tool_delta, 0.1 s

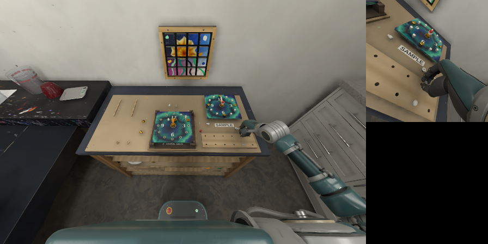R 338 603 355, 0 100 1, 0 -1 100, 3, tips 16 38 124, 24 54 125, 6 57 125, -10 43 56, -22 42 51. Base. Head 0 54. Camera 1455, 0 81 59, 100 0 0

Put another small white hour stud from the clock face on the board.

R502500503500500500497t501516494i498493497m500491496r500500500l500500500
